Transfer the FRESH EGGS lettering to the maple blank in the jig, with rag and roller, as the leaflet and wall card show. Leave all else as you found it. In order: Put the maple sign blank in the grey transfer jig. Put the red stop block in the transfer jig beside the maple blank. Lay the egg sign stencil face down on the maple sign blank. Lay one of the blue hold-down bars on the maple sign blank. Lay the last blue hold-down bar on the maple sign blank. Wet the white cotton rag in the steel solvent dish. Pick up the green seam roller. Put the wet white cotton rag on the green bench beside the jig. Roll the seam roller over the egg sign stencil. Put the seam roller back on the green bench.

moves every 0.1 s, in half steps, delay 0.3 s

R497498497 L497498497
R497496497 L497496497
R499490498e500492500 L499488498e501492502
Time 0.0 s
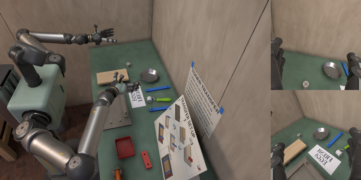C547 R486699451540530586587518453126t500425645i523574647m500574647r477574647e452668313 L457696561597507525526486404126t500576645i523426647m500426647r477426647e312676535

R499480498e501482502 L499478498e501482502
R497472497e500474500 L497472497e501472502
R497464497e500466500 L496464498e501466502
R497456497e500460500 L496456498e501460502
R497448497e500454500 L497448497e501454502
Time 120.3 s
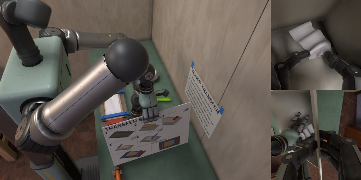C547 R515684376507596474526473407000t500497644i523511645m500511645r477512645e496567336 L496741379489587452401492508027t500525645i523399631m500480646r477394626e477652479

Lt500496500m500504500
Lt500495500m500504500
Lm500504500
Lt500495500m500504500
Lt500495500m500505500
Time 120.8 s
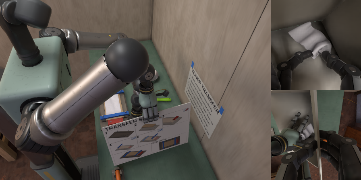C547 R515684376507596474526473407000t500497644i523511645m500511645r477512645e496567336 L496741379489587452401492508017t500520645i523399631m500486646r477394626e477652479

Lt500495500m500505500
Lt500495500m500505500
Lt500495500m500505500
Lt500495500m500505500
Rt500523486i500486493m500487494r500488495 Lt500494500m500505500
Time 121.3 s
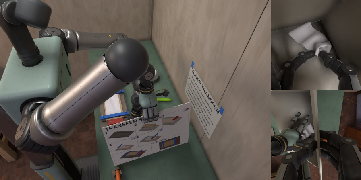C547 R515684376507596474526473407000t500497644i523511645m500511645r477512645e496567337 L496741379489587452401492508005t500515645i523399631m500492647r477394626e477652479

Lt500494499m500506499
Lt500493499m500506499
Lt500491496i500499499m500513494r500504504
Lt500480490i500501501m500530482r500506506
Lt500470481i500504504m500543466r500507506
Lt500467479i500507505m500546462r500508507
Li500507506
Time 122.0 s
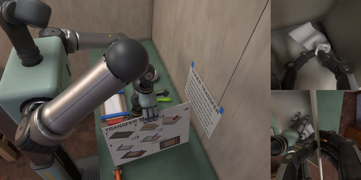C547 R515684376507596474526473407000t500497644i523511645m500511645r477512645e496567336 L496741379489587452401492508000t500511646i523400631m500494648r477394626e477652479

Li500507505m500545463r500506505
L496504501i500507504
Li500506504r500506505
Li500506504r500506505
Rt500524485 Li500506504
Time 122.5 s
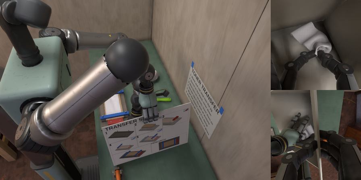C547 R515684376507596474526473407000t500497644i523511645m500511645r477512645e496567337 L496741379489587452401492508000t500510646i523408638m500495648r477398629e476652479

Li500503502
hold
Li500499499
Li500499499
hold
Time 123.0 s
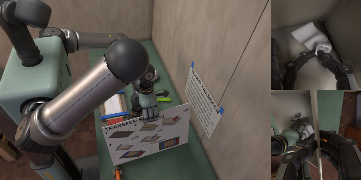C547 R515684376507596474526473407000t500497644i523511645m500511645r477512645e496567337 L496741379490587452401492508000t500510646i523416643m500495648r477398630e476652479

Li500502501
hold
Li500503501
hold
Li500502501
Li500503501
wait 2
L493488511
Rt500524484i500486494 L494472521
L495458525r500506505
L495452528t500473484i500501501m500540471r500506505e493466529
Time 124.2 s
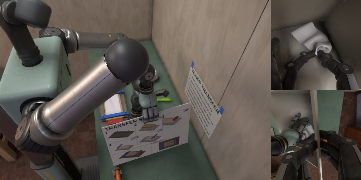C547 R515684376507596474526473407000t500497644i523511645m500511645r477512645e496567337 L496741379490587452401492508000t500510646i523422645m500495648r477398630e476652479

L491450539t500478488i500504502m500533479r500507505e487464537
L485450550t500483492m500526486r500507505e476464549
L478452564t500481491i500501500m500528484r500506504e464464560
L473456573500502500500i500499499r500505503e455466562
L471456574t500478489i500498499m500533480r500503502e448464563
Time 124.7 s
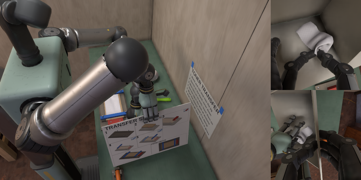C547 R515683375507596474526473407000t500497644i523511646m500512645r477512645e496567336 L494729388489587452401491507000t500511646i523424646m500494648r477409638e472643490

L471456574t500476487i500498499m500536476
L470458573t500473484m500540471r500501501
L475460572t500470482m500543467r500500499
L475464563t500468480i500499500m500546463r500498499
R497496497500500497500 L481470548r500497498
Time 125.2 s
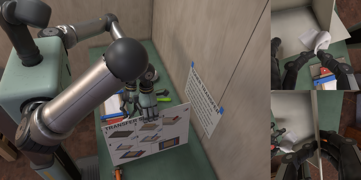C547 R514683376507596474526473407000t500497644i523511646m500512645r477512645e496567336 L488718407489587452401491508000t500511646i523424646m500494648r477414642e460635504

L488484526
R499498496500500500500 Lt500470482i500501500m500543467r500497498
R499498496 Lt500475486i500503501m500537475r500499499
Lt500481491i500504502m500529483r500501500
Lt500483492i500502501m500526485r500499499
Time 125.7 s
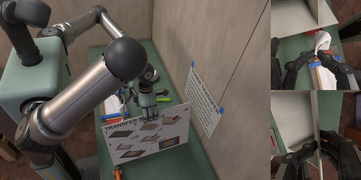C547 R514683376508596474525473407000t500497644i523511646m500512645r477512645e496567336 L482710422489587451401491508000t500510646i523422645m500494648r477414642e446630514

Li500499500r500496498
Rt500525484i500486494m500488495r500488495 L496496498i500498499
Li500498499
L499498496r500497498
Li500499499r500499499
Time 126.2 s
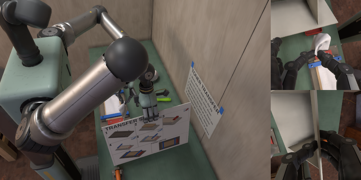C547 R515683376507596474525473407000t500497644i523511646m500512645r477512645e496567337 L482710422488587452401491508000t500511646i523425646m500494648r477415643e446630514

hold
Lr500501501
Lr500503502
L498498504500498497500r500503501
L504500526507494489500r500500499
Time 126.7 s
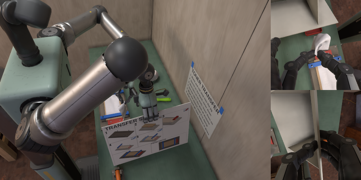C547 R515683376507596474526473407000t500497644i523512646m500512646r477512645e496567337 L483710421488587452401491508000t500511646i523423645m500494648r477413641e447630514

L512502551512490480500r500501500
L521506580517486470500r500504502e434484530
R497496497500502500500 L526508601522482461500r500506503
R497498497502510499500 L527508609522480458500
R499498496503520497500 L528508610525480458500t500480490m500531482r500504501
